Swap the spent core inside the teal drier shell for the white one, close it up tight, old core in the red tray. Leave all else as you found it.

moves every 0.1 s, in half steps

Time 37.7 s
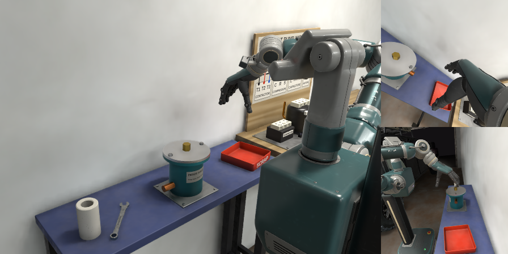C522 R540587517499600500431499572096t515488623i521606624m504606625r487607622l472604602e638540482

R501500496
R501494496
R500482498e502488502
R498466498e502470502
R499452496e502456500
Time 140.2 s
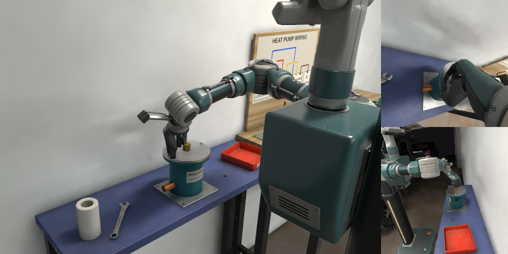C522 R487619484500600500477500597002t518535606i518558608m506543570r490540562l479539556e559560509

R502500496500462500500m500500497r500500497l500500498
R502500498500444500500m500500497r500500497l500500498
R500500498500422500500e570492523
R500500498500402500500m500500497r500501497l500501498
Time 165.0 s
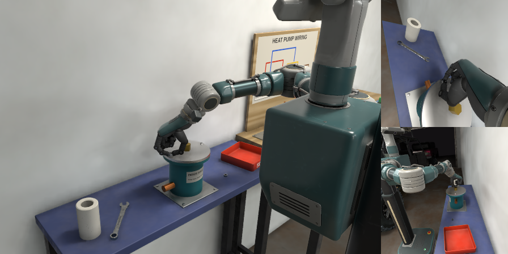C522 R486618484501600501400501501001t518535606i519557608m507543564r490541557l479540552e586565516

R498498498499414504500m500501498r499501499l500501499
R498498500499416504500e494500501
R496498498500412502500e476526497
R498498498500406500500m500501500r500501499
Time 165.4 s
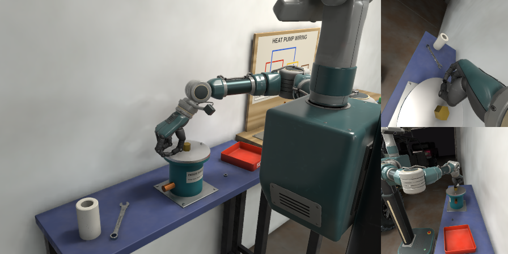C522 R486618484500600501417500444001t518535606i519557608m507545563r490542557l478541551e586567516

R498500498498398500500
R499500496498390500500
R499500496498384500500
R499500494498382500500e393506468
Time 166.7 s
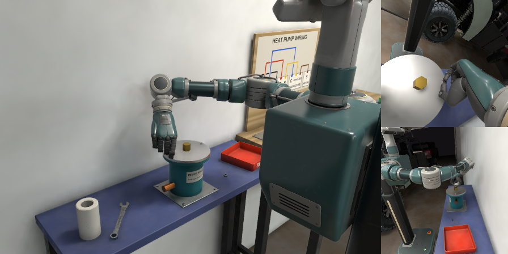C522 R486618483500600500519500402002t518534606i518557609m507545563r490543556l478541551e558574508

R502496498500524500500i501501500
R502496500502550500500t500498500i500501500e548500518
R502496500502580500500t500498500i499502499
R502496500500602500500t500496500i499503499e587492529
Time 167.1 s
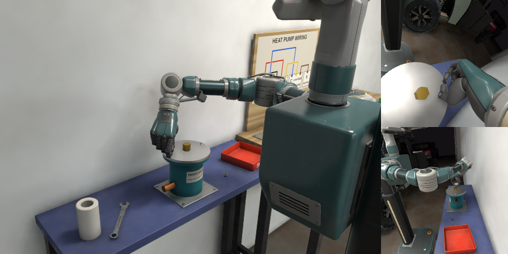C522 R486617483500600501479501402006t518532606i518560608m507545563r490543556l478541551e567573512

R500500500500612500500t500496500i499506499m500499505r500499504l500499503
R500498500500614500500t500498500m500499506
R500496498500606502500i500503500m500500506r500497504l501498504
R501498496500596502500m500500506r500499505l501499504e553464509
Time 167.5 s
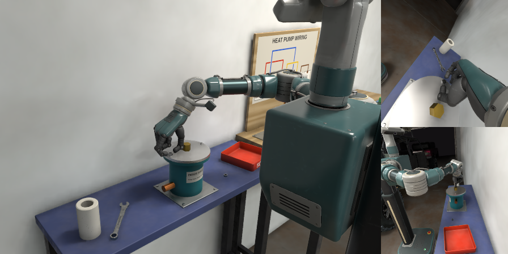C522 R486617484500600501418500443011t518529606i518566608m507544569r490540561l478539555e584570516

R501498496500588500500r500499505l501499504
R501498496500586500500m499499504r500501503l500500503e518480502
R502498496500586500500r500500502
R502502496500588500500l500500501
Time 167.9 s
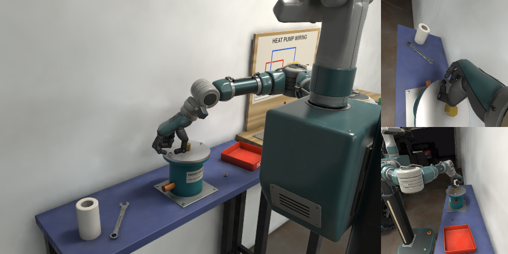C522 R487617484500600500400500499011t518529606i518566608m506543574r490540565l478539559e588565516

R500502498500596498500
R498498498502604498500
R501500496502610498500
R501502496502614498500e404502480
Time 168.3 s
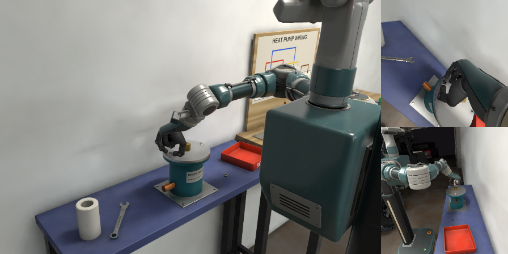C522 R487618484500600500424500565011t518529606i518566608m506543574r490540566l478539559e578565515

R501504496502618498500
R501502496502614498500e397498467
R503502494502578498500
hold
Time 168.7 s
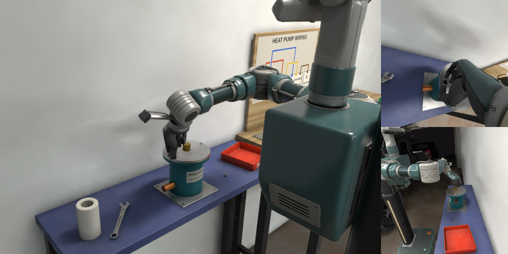C522 R487618484500600500478500597011t518529606i518566608m506543574r490540566l478539559e560565509

R504502499500508498500
hold
hold
Rt500505501i500495500e498492500
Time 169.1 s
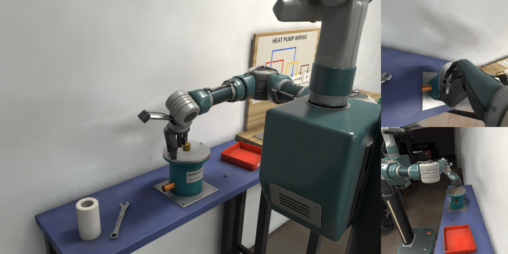C522 R487618484500600500479500598010t518529606i518565608m506543574r490540566l478539559e559566509

hold
Rt500504500i500495500
Ri501495500
Rt500499500i501495500
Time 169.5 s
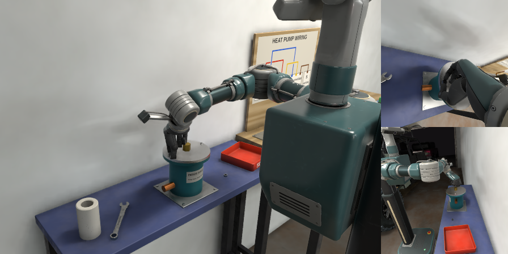C522 R487618484500600500479500598003t518534607i519559608m506543574r490540566l478539559e559565509

Rt500497500i500499500
Rt500501498i500497497m500500499
Rt501506497i501494496m501500497r500500497l501501498
Rt501509496i502492495
Rt500507497m500500497r500500497l501500497
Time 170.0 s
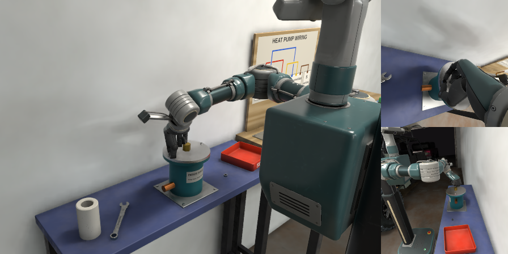C522 R487618484500600500479500598002t518534605i519558607m507543571r490540563l479540557e559565509

R501498496500488500500t500508497i501490496m500500497r500500497l500500498e510476503
R500498498500466500500i501490495m500500497l500500498
R500498498500438500500m500500497r500500497l500500498
R500500500498408500500m500500497l501501498
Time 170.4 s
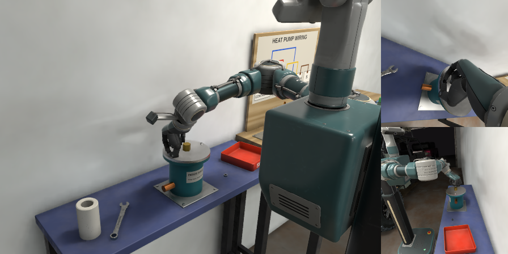C522 R487618484501600500452500588002t518534606i519558608m506543567r490540560l479540554e564561511

R500500500498388500500m500500497r500501497l500501498
R500500498500380502500
R498500498500386502500m500501497r500501498l500501498e587500515
R498500498500396502500
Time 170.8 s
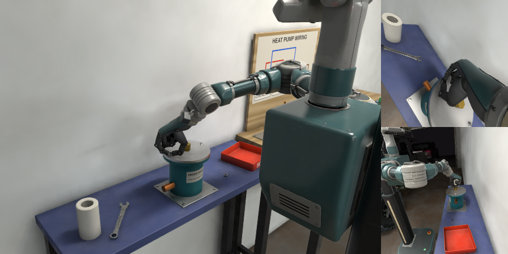C522 R486618484501600501404501527002t518535606i519558608m507544564r490541557l478541552e583562516

R498500498498406502500
R498498498498412502500m500501499r499501499
R498498498500416502500
R498500498500416502500
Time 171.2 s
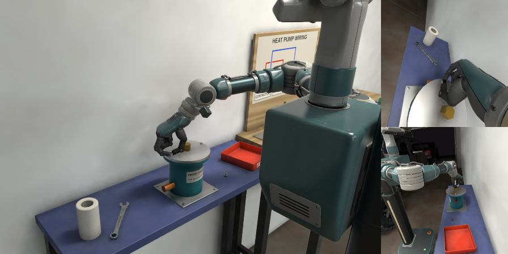C522 R486618484500600501405501467002t518535606i519558608m506545563r490542556l478542552e587563516

R498500498500412502500e472554496
R499500496498404500500
R499500496498394500500
R499500494498384500500
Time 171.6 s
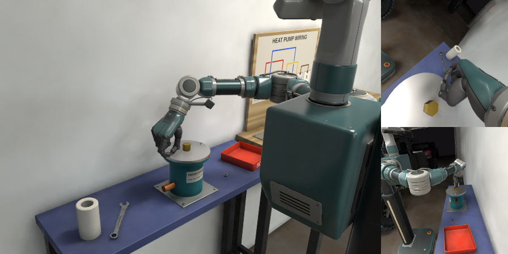C522 R486618484499600501447500415002t518535606i519558608m506545563r490542556l478542552e579571515

R501500494498380500500e399516473
R501500494498378500500
R501500494500404498500
R501500496500448498500
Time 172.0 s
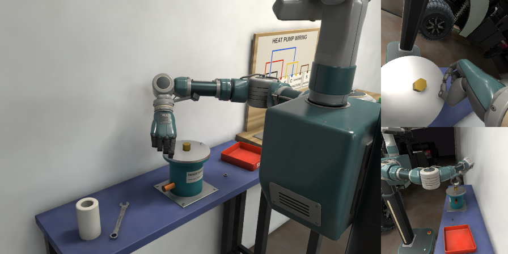C522 R485618483499600500517500401002t518534606i519558608m506545563r490542556l478542552e560573509

R502500498500484498500
R502500498
hold
Rt501506498i501492496r500501499
R502498498500504500500t500502499i500497499r500501500
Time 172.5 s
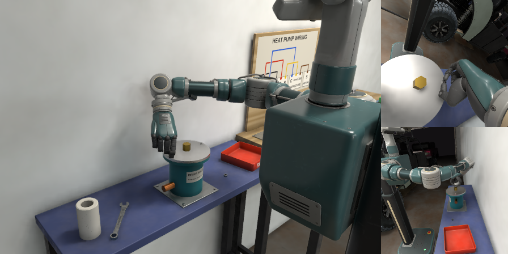C522 R486618483499600500519500402002t518534606i519558608m506545563r490542556l478542551e558573508

R504498499500512500500t500499500i500501500r500499500e509492507
R502498498500536500500t500498500r500499500
R502496500500562498500t500498500i500502499
R500496500500590500500t500497500i500502500
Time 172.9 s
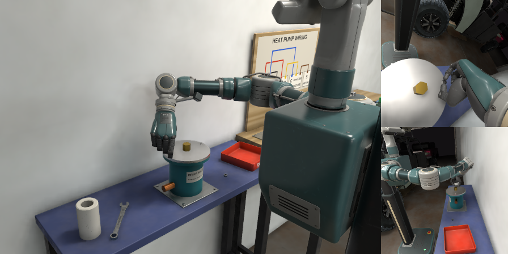C522 R486618483500600500497500400005t518533606i519560608m506545563r490541556l478542551e564573511

R500498500502608500500t500496501i499506500m500499502r500500501l500499501e593496526
R502498498502616500500t500497500i499506499m500499505r500499504l500498504
R500496498500614500500i499504499m500500506l500499503e581464516
R500500498500602502500i499501500m500500506r500499506l501498503e563452512
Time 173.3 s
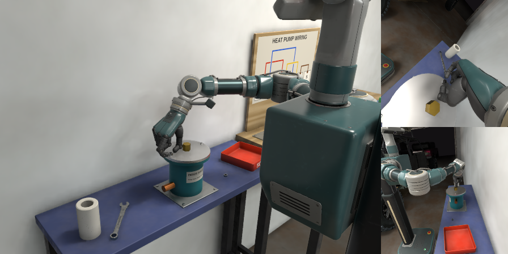C522 R486618484501600501428501430012t518529606i518566607m506544567r490540560l478540554e582570516

R500496498500590502500i500499500m500500506l501498503
R501498496500584502500i500499500m500499505r500500504
R501498496500582500500r500500502e506464499
R503500494500580498500r500500502l500500501
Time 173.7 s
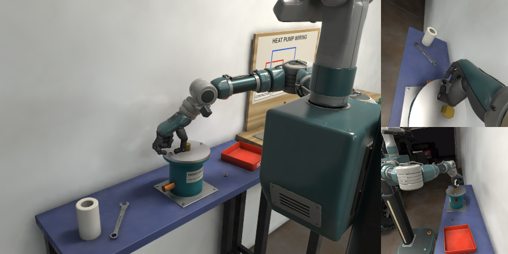C522 R486617484500600501401500483011t518529606i518565608m506544574r490540565l479538557e588561516

R502500496500580498500
R501500496500590500500l500501501e464494495
R500498498502600500500
R499498496502608500500l501501501e421492486
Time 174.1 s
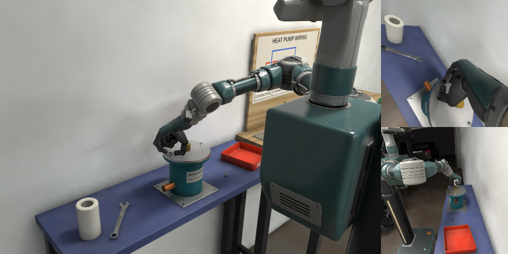C522 R487617484500600500409500543011t518529606i518565608m506543574r490540566l478539559e581558515

R501500496502614498500
R501502496502620498500e393502470
R501504496500620498500e392504462
R501502496502588498500e421494468
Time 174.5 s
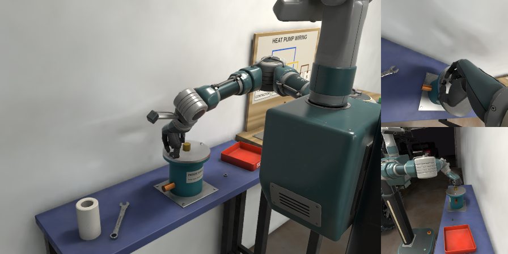C522 R487618484499600500467500594011t518529606i518565608m506543574r490540566l479539559e562558510

R502500496501544496500
R504498499500512498500
hold
hold
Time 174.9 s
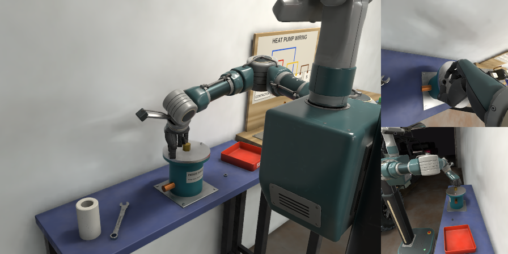C522 R487618484500600500486500599011t518529606i518565608m506543574r490540566l479539559e557558508

Rt500504500i500496500
R499502496t500505500i500495500
Ri501495500
Ri501495500
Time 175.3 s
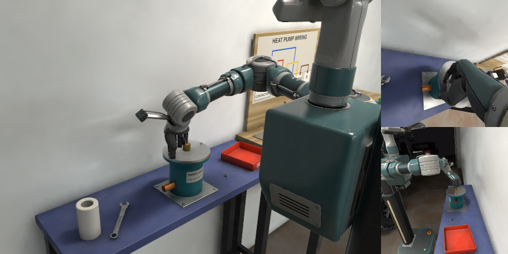C522 R487618484500600500486500599005t518533606i518561608m507543574r490540566l479539559e557558508

Rt500500501i501495500
Rt500496500i500498500
Rt500501498i500498498
Rt501505497i501495496m500500497r500500497l500500498
Rt501509496i502492495
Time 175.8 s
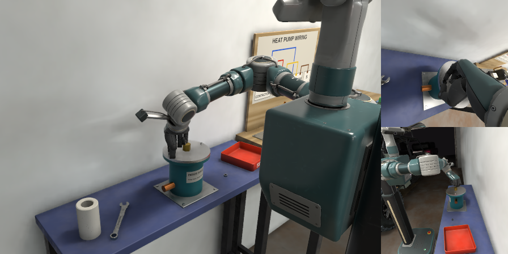C522 R487618484500600500486500599003t518533605i519558607m507543573r490540565l479539559e557558508

R501498496i501492496m500500497r500500497l501500497
R501498496500492500500t500508497i501491496m500500497r500500497
R500498498500464500500m500500497r500500497l501501498
R502498500500434500500i502490495m500500497r500500497l500500498
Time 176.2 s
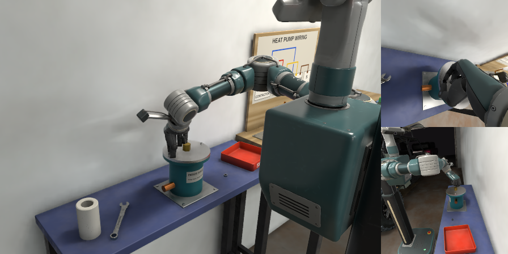C522 R487618484500600500477500597002t518534606i518558608m507544569r490540561l479540555e559557509

R502500500500404500500m500500497r500500497l500500498e587492531
R500500500500388500500
R500500498500382502500m500500497r500501498l500501498e604500525
R498500498498386502500e591496518
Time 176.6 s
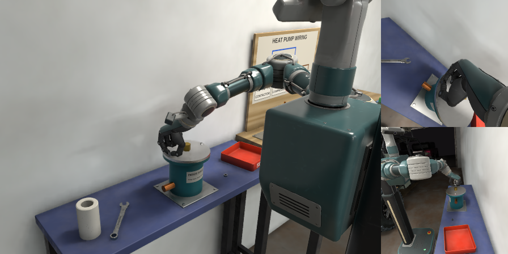C522 R487618484501600500419501559002t518534606i518558608m507544565r490540558l479540553e577557514

R498500498498398502500e565488508
R500500498500408502500m500501498r500501499l500501499
R500500498500416502500
R498500498500420502500
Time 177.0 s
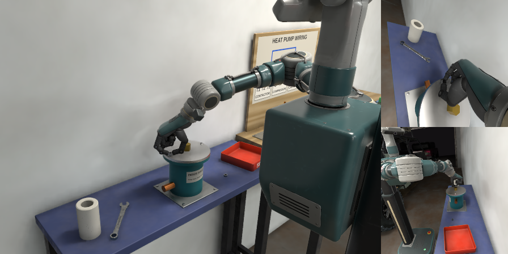C522 R486618484501600501400501496002t518535606i518558608m507544563r490541557l478541552e586555516

R498500498500422502500r499501499l500501499
R498500498500420502500e488548502
R498500498498412500500
R499500496498404500500i502490494r500501499
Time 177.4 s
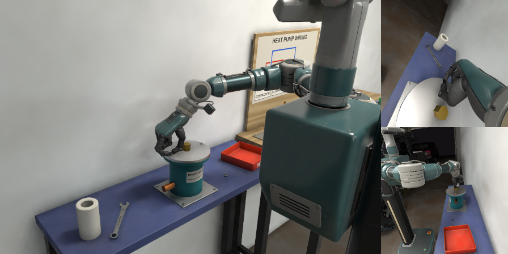C522 R486618484500600501417501444002t518535606i518558608m507545562r490542556l478542551e584562516

R499502496498394500500e433578487
R501502494498386500500
R501502494498380500500
R501500494500378500500e390496464
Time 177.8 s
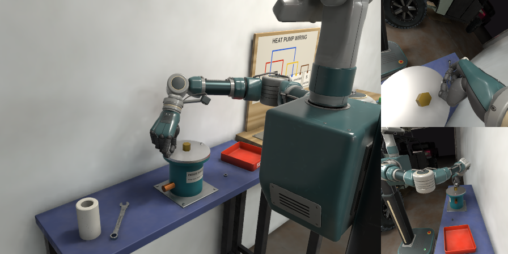C522 R485618483499600500479500402002t518535606i519558608m507545562r490543556l478542551e569573512

R503500494498410500500
R502500496500456498500
R502500498500490498500
hold
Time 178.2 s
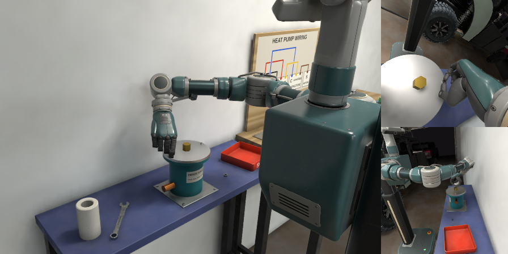C522 R486618483499600500520500402002t518534606i519558608m507545562r490543556l478542551e559572508

hold
R502500498500504500500t500505498i501493496
R504498499500512500500t500501499i500498499
R504498501500536498500t500499500i500501500e530494514
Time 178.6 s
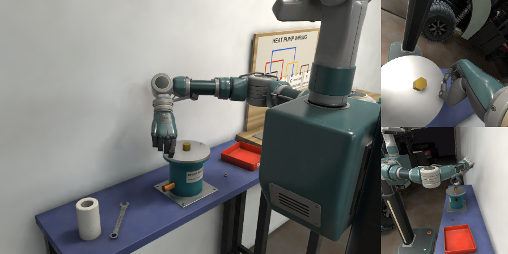C522 R486618483499600500514500401002t517534606i518558608m507545562r490543556l478542551e559572509

R502498500500562498500t500498500i500502500
R502498500502592500500t500497501i500502500
R500498500502610500500t500497500i500502500e595490528
R500498500500618500500t500496500i499505499m500499503r500499502l500499501
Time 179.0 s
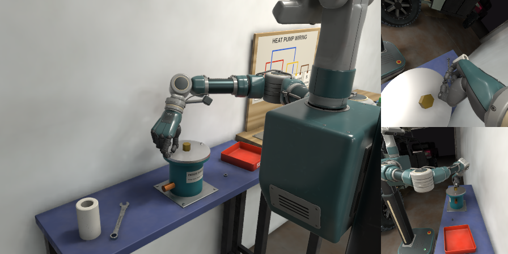C522 R486618484500600501453501412008t517531606i518562609m507545563r490542556l478542551e574570514

R500496500500616502500t500498500i499505499m500499506r500498506l501497503e583460517
R500494498500604502500m500500506r500499505l500498504
R501496496500590502500i500501500m500500506r500499503l500500505
R501500496500582502500i500499500m500500506r500500502l501499504e520456499
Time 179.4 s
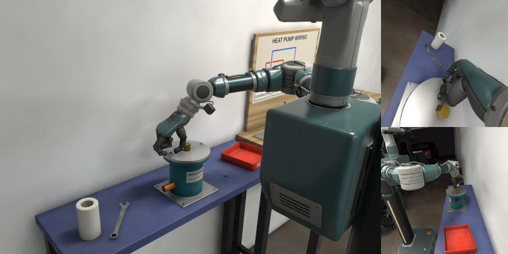C522 R486618484500600501407500462011t517529606i517566608m507544571r490541561l478540556e586563516

R501498496500578500500r500500502l501499504e506448497
R502498496500578500500r500500502
R503498494500578498500r500500502l500500502
R502502496500586500500r500500502
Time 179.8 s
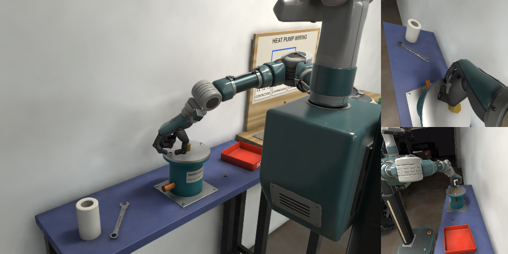C522 R487618484501600500401501515010t517529606i517565608m507544574r490540564l479539559e586555516

R498498498500596500500r500500502e445496491
R498500498500608500500
R501498496502614498500r500500501e404492478
R501500496502620498500
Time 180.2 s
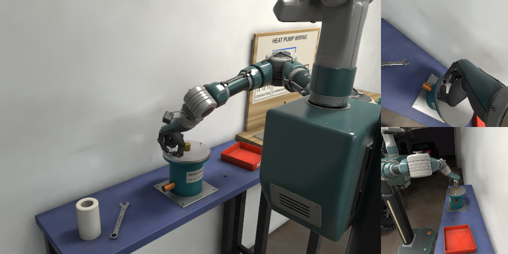C522 R487617484500600500437500578010t517529606i517565608m507544574r490540566l478539560e573554513

R501502496502622498500e392506464
R503504494502598498500
R502502496501552496500
hold
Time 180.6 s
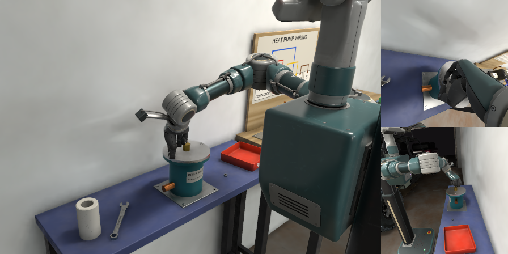C522 R487618484500600500487500599010t517529606i517565608m507544574r490540566l478539560e557556507

R502498498500502498500
hold
R499500496
hold
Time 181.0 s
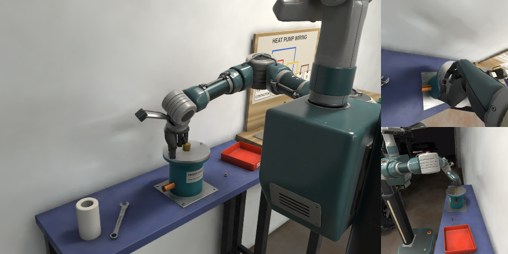C522 R487618484501600500487500599010t517529606i517565608m507544574r490540566l478539560e557556507

hold
hold
R500500498
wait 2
Rt500505500i501495500
R499500496
Ri500495500
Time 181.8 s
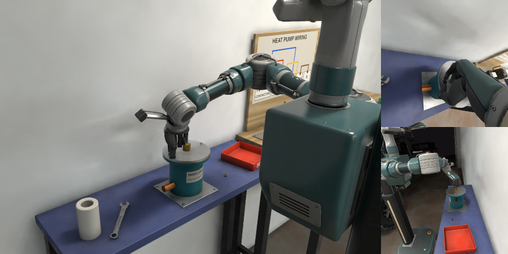C522 R487618484501600500487500599004t517533606i518561608m507544574r490540566l478539560e556556507

Rt500497500i500495500
Ri500495500
Rt500499499i500499499
Rt501504498i501497497m500500499r500500499l500500499
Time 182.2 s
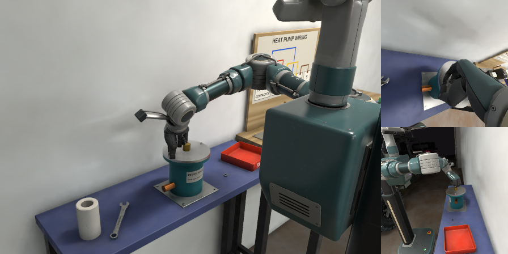C522 R487618484501600500487500599005t517531606i518558608m507544574r490540566l478539560e556556507

Rt501508497i501494496m500500497r500500497l501500497
Rt501508497i502493496
Rt501508497i502491496m500500497r500500497l501501497
R500498498500484500500m500500497r500500497
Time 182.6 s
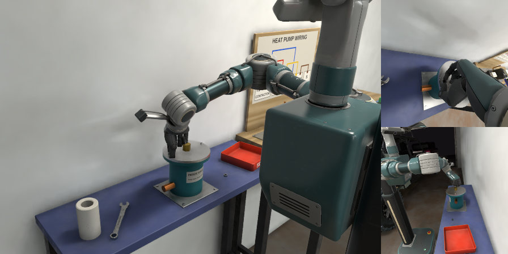C522 R487618484501600500487500599002t518534605i519558608m507544570r490540562l479540556e556556507

R500498498500454502500i501490495m500500497l500500498
R500500500498422502500m500500497r500500497l500500498e569492527
R500500500498396500500m500500497l500500498
R500500500500384500500m500500497r500501497l500501498e603496529
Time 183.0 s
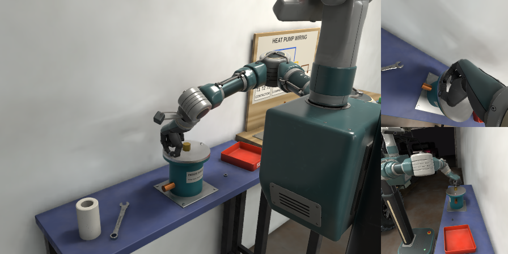C522 R487618484501600500435501576002t519534606i518558608m507544566r490540559l479540553e568555512

R498500498500382502500
R498500498500390502500m500501498l500501498e583494515
R498500498500402502500m500501498r499501499
R498500498500414502500e536490503
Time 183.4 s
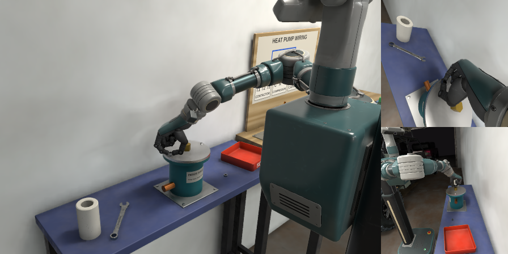C522 R486618484501600501401501514002t519534606i518558608m507545563r490542557l478541551e584554515

R498500498498420502500
R498498498498422502500t499507496r500501499l500501499
R498500498500422502500e499538504
R498500498500420502500e487572504
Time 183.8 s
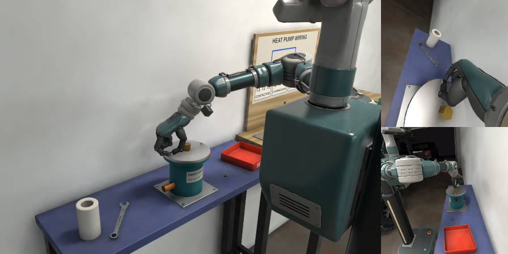C522 R486618484500600501408500461002t519534606i518558608m507545563r490543556l478542551e586556516

R498500498500412500500
R498500498500402500500e450572494
R499500496500392500500
R499502496498384500500
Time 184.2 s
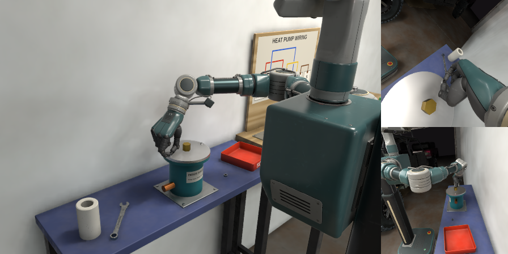C522 R486618484499600501454500411002t518534606i518558608m507545563r490543556l478542550e577569515

R501502494498378500500e393516470
R501500494500382498500
R501500494500420498500
R501500496500464498500
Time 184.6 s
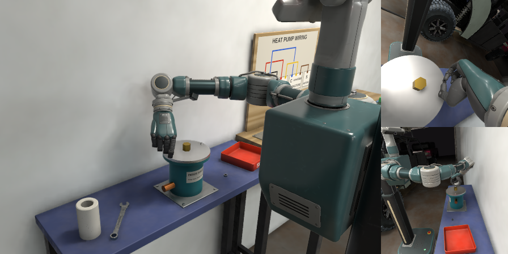C522 R485618483499600500518500402002t518534605i518558608m507545563r490543556l478542550e559571509

R502500498
hold
hold
R502498498500504498500t500504498i501494497
